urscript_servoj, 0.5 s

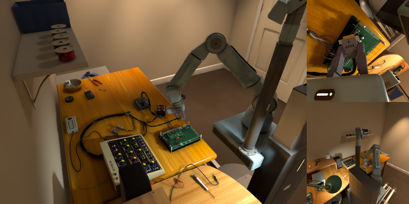R joints -39 43 24 109 -31 62 -91, 285 356 96, -25 -26 -93, -52 -77 36, 27. Torso joints 478. Camera -519 902 896, 74 -33 -58, -42 -91 -2
servoj([-0.6795, 0.7448, 0.4169, 1.9044, -0.5329, 1.0768, -1.5966])
rq_move(158)
set_torso([0.478])

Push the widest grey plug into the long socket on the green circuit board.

servoj([-0.4881, 0.8002, 0.5953, 1.9106, -0.4800, 1.1275, -1.9638])
rq_move(253)
